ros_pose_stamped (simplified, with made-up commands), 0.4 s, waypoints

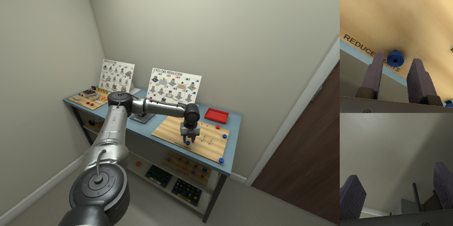R 377 -427 292, 0 0 -100, 0 -100 0, 94. L 324 578 53, 0 0 -100, 100 -9 0, 35. Base. Head 84 35. Camera 169 88 579, 9 82 -57, 99 -10 0
right_pose: {position: {x: 0.3772, y: -0.4267, z: 0.2918}, orientation: {x: -1.000, y: 0.000, z: 0.000, w: 0.000}}
right_gripper: {position: 0.0940}
left_pose: {position: {x: 0.3237, y: 0.5783, z: 0.0526}, orientation: {x: 0.738, y: 0.675, z: -0.002, w: 0.000}}
left_gripper: {position: 0.0349}
base: {forward: 0.0000, left: 0.0000, turn_left: 0.000}
head: {pan: 1.466, tilt: 0.610}

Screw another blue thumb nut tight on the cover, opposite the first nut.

right_pose: {position: {x: 0.3773, y: -0.4268, z: 0.2919}, orientation: {x: -1.000, y: 0.000, z: 0.000, w: 0.000}}
left_pose: {position: {x: 0.3225, y: 0.5784, z: 0.0341}, orientation: {x: 0.738, y: 0.674, z: -0.002, w: 0.000}}
base: {forward: -0.0001, left: 0.0000, turn_left: 0.000}
